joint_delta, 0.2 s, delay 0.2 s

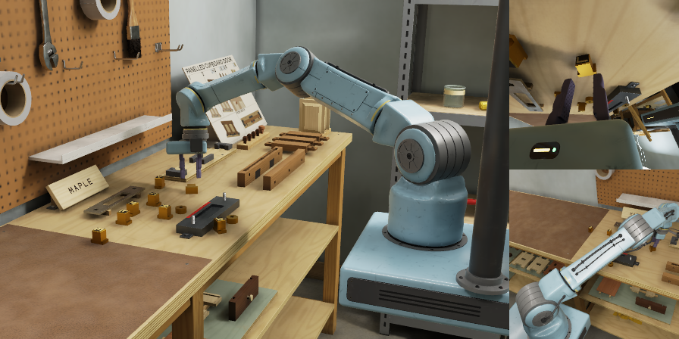R joints 36 70 35 52 -51 88 -155, 678 -231 51, -10 19 -98, -88 -48 0, 30. Torso joints 539. Base. Camera -49 1279 551, 33 -90 -28, -94 -35 1

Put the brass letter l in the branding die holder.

R498520496500500472507500 B500500500
